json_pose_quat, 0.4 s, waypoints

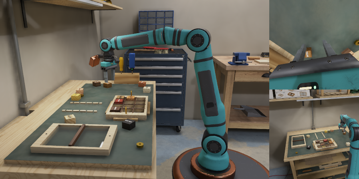R 707 -212 92, 0 1 -100, 49 87 0, 58. Base. Camera 443 1218 466, 7 -95 -29, -100 -7 -1
{"arm": {"position": [0.707, -0.212, 0.092], "rotation": [0.002, -0.255, -0.967, -0.002], "gripper": 0.058}, "base": [0.000, 0.000, 0.000]}

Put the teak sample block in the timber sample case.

{"arm": {"position": [0.738, -0.286, 0.078], "rotation": [-0.001, -0.328, -0.945, -0.001]}}
